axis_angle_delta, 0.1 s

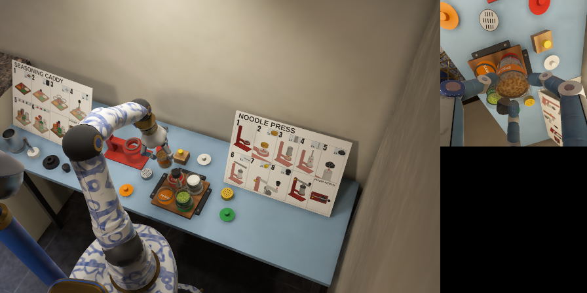R 478 -6 945, 7 -13 -99, 44 -89 15, 48, tips 0 -34 146, 27 16 146, -27 15 145. Base. Camera -420 -406 2195, 60 12 -79, 14 -99 -5

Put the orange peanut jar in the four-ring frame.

position: -3.3 1.3 0.0; rotation: 0.06 0.13 -0.99 5.1; gripper: 3.3; thumb: 0.0 1.2 -0.4; index: -1.5 -0.8 -0.6; middle: 1.4 -0.7 -0.5
base: 0.0 0.0 0.0
